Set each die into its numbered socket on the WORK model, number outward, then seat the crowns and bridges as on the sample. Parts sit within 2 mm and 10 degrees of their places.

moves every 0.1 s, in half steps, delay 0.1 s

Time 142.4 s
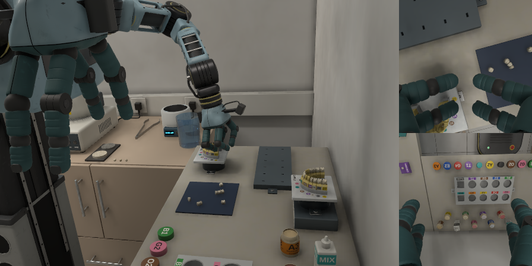C521 R466531333500600500523500597111t519434631i519566631m481566631r481434631e393487314 L508605471519598488447500415014t519515610i519485609m481484609r481516609e480520543

L494564426500548498500e552532435
L495572440500538498500
L496570458500526500500
L497556476
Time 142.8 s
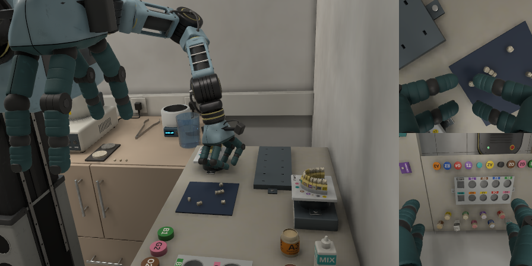C521 R466531332500600500523500597111t519434631i519566631m481566631r481434631e393487314 L508614459515598484428500431014t519515610i519485609m481484609r481516609e487526534

L495538490498508500500
hold
hold
hold
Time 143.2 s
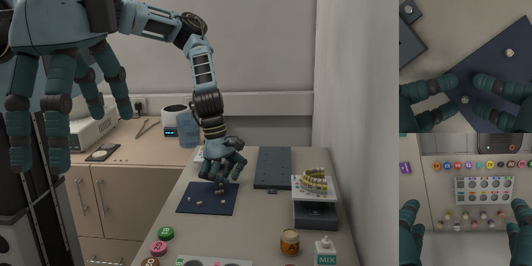C521 R466531332500600500523500597111t519434631i519566631m481566631r481434631e393487314 L507620457514598483425500434014t519515610i519485609m481484609r481516609e488528531

hold
L500500502
L500504502500498500500
L500508502
L500512502500498498500
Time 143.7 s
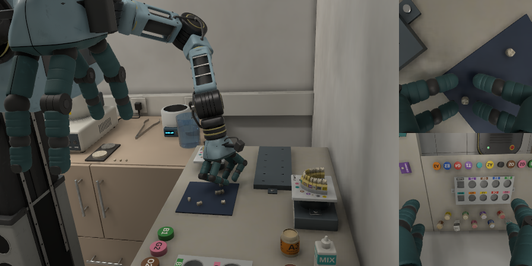C521 R466531332500600500523500597111t519434631i519566631m481566631r481434631e393487314 L507621457514597483425500434014t519515610i519485609m481484609r481516609e488528531

L500514502500498498500
L500512502
L500508500
L498504500
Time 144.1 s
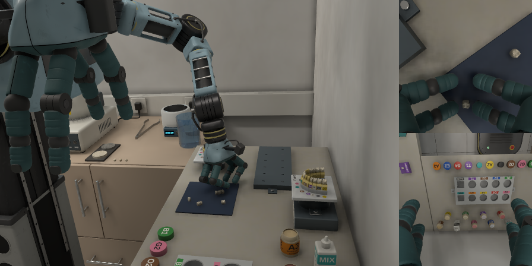C521 R466531332500600500523500597111t519434631i519566631m481566631r481434631e393487314 L508623457515597483425500434014t519515610i519485609m481484609r481516609e488529531

hold
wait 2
Lt500494500i500505500m500505500r500495500
hold
Lt500494500i500505500m500505500r500495500
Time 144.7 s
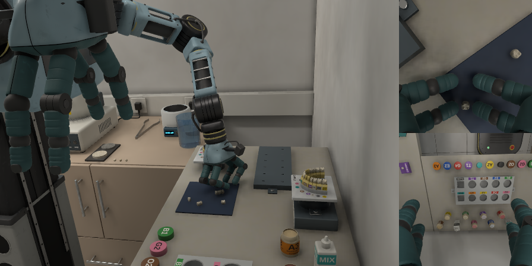C521 R466531332500600500523500597111t519434631i519566631m481566631r481434631e393487314 L508623457515597483425500433010t519512610i519487609m481486609r481514609e488530530

Lt500494500i500505500m500505500r500495500
Lt500494500i500505500m500505500r500495500
Li500505500m500505500r500495500
Lt500499499i500501499m500501499r500499499
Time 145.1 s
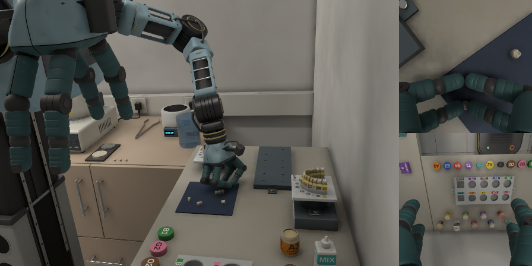C521 R466531332500600500523500597111t519434631i519566631m481566631r481434631e393487314 L508623457515597483425500433000t519505610i519492610m481492610r481508610e488529530

Lt500499498i500502498m500502498r500499498
hold
L498498502i500502498
L498496502r500498499
L498492502
